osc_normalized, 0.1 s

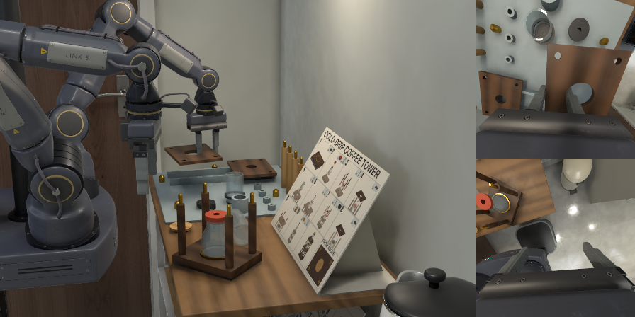R 241 -334 293, 0 0 -100, -20 -98 0, 110. L 462 374 134, 1 0 -100, -99 -16 -1, 38. Base. Camera 172 -1631 712, 18 94 -28, 98 -19 -1

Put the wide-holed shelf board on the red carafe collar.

[0.000, 0.000, 0.000, 0.000, 0.000, 0.000, -1.00, -0.007, -0.135, 0.049, -0.009, 0.014, 0.052, 0.48, 0.000, 0.000, 0.000]
